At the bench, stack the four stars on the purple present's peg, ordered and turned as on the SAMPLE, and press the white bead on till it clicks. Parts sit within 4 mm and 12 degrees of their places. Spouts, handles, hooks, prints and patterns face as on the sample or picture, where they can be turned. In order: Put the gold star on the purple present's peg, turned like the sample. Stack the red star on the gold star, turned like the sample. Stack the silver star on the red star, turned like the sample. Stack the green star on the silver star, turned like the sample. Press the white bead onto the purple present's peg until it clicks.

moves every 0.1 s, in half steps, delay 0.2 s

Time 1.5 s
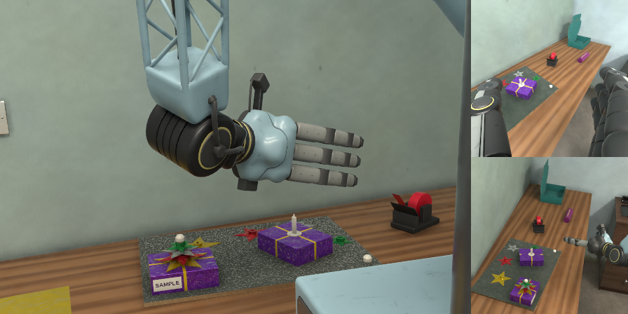C513 R521551461555529578581503441152t500408676i530590678m500590678r470590678e496430352

hold
Ri500503499r500503499
Ri500513494r500513494
Ri500520490r500520490
Ri500527483r500527483
Ri500521485r500521485
Ri500513490r500513490
Ri500507494r500507494
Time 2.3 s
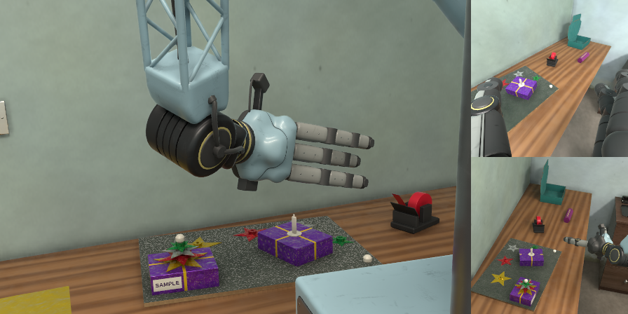C513 R521551461555529578581503441152t500407676i530615665m500590678r470615665e496430352

hold
Ri500501499r500501499
R497498506500500502500t500504500m500497500
R494496513499498504500t500507500m500493500
R490496521497496508500t500510500m500490500
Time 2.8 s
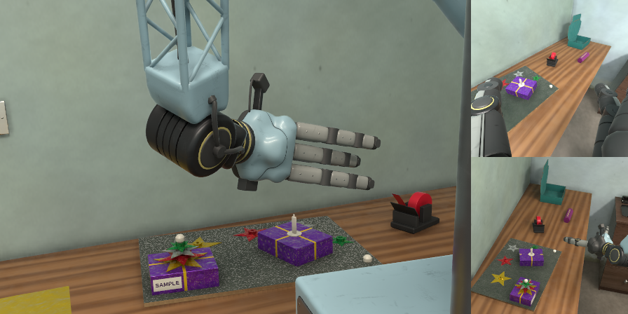C513 R521551461555529578581503441152t500408676i530625657m500590678r470625657e496430352

R488496524496494511500t500510499m500490499
R485494530495492517500t500509499m500490499
R482494533494490521500t500508500m500490500
R479494537494488523500t500507500m500490500
R481494537494486525500t500506500m500490500
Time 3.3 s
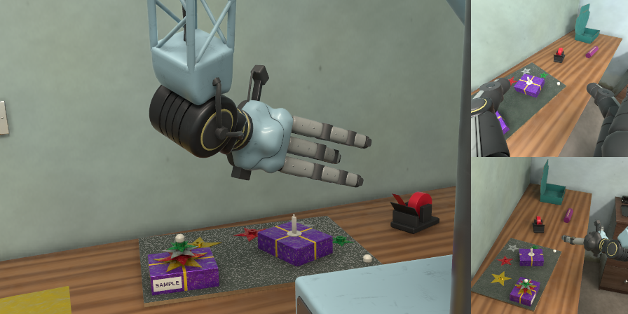C513 R518550466550535579583508444131t500421676i530625657m500575678r470625657e501426355

R482494535493486527500t500507500m500489500
R482496533493486527500t500507500m500489500
R482498535493486527500t500508499m500489500
R482498535493484527500t500509499m500489500
R484498536495484528500t500509500m500489498
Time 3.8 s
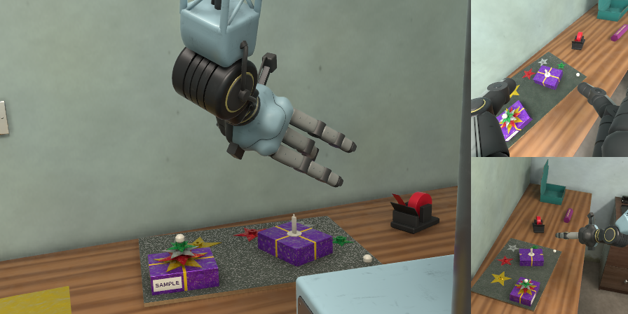C513 R512549476530550581585525453103t500432676i530625657m500558678r470625657e513420358

R481500537497484528500t500509500m500489492
R477502541497484528500t500509500m500489487
R474504546497484528500t500509500m500490485
R476504546497486526500t500509499m500490490e521500542
R473506548500486524500t500510494m500490496e511504543
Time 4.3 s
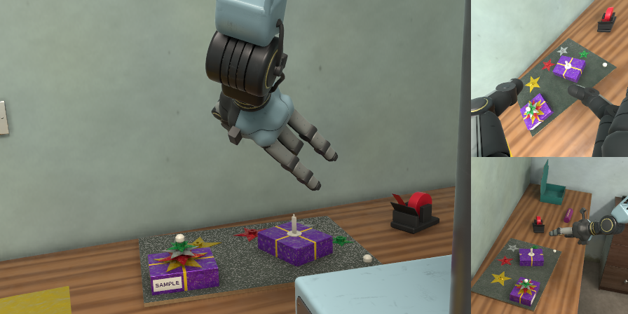C513 R507550486507557582582543462071t500444676i530625657m500538667r470625657e523416364

R469508547500486524500t500511489m500490499e506508548
R466514555500486524500t500511485m500494500e500516557
R462518564500488522500t500510487m500496499e495522566
R457522570498492512500t500509492
R457524572494496499500t500507497m500499500
